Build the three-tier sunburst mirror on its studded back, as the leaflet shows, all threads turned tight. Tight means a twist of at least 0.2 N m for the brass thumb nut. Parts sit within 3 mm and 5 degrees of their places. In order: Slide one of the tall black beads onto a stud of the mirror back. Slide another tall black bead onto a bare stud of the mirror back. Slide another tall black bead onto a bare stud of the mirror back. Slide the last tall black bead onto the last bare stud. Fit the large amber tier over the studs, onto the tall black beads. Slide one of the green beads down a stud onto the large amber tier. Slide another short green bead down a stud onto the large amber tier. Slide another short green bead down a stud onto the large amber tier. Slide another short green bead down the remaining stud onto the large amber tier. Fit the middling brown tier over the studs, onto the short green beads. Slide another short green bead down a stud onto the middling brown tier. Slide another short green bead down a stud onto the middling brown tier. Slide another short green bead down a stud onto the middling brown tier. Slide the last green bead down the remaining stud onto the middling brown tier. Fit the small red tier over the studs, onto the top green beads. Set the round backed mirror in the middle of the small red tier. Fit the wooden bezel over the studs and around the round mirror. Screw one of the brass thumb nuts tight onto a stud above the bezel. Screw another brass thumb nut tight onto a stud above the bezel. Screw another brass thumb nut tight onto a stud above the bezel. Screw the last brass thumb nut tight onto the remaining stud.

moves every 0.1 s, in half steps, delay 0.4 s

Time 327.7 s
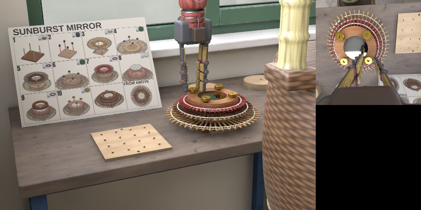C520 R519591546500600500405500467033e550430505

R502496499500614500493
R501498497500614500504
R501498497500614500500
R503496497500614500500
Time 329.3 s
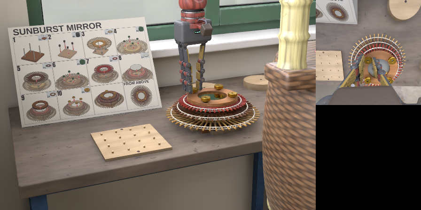C520 R519592546500600501595500532023e550430505

R499496498501614502500
R499496498501614502500
R499498498501614502500
R499498498501614502500
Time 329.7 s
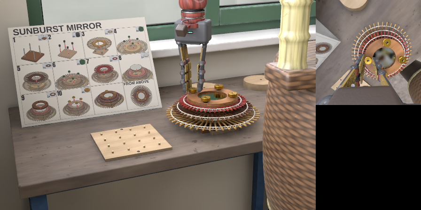C520 R519592546500600500588500452023e550431506

R500498500501614502500
R500498500501614502500
R500498500500606500500
R500498500500568500500
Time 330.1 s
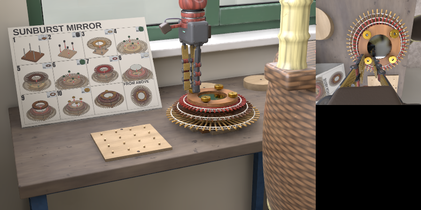C520 R519592546500600500526500403023e550430505

R500496500500528500500
hold
hold
R502496499501498502510
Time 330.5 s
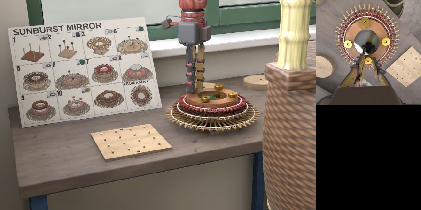C520 R519592546500600500456500410023e550431506

R502496499501490502500
R502496499501452502500
R502496499500412500500
R500496500500390500500
